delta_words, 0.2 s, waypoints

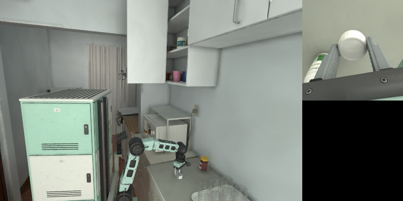R 237 764 1069, 0 100 0, -69 0 -72, 45. Camera 860, 0 17 99, 100 -2 0

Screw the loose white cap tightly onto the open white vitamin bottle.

R right 3 up 56 away 21 ccw 14 close 10
